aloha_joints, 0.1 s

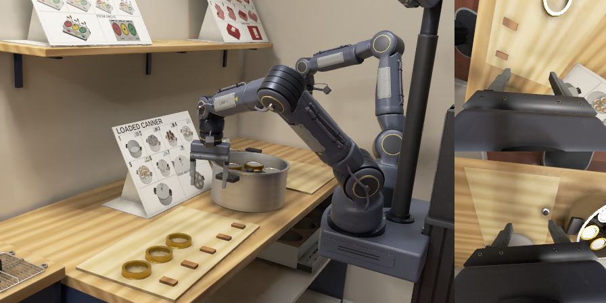R joints -15 14 -29 92 -14 72 -18, 431 -338 232, 0 0 -100, -17 99 0, 76. L joints 37 35 49 95 -48 72 -39, 478 263 141, 0 0 -100, 92 39 0, 82. Torso joints 538. Base. Camera -241 1505 613, 46 -85 -25, -87 -49 7
[0.639, 0.604, 0.858, 1.659, -0.840, 1.255, -0.681, 0.75, -0.264, 0.236, -0.498, 1.614, -0.239, 1.252, -0.322, 0.69, 0.538, 0.000, 0.000, 0.000]

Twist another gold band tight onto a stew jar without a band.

[0.737, 0.602, 0.811, 1.665, -0.856, 1.183, -0.620, 0.75, -0.264, 0.236, -0.498, 1.614, -0.239, 1.251, -0.322, 0.69, 0.538, 0.000, 0.000, 0.000]
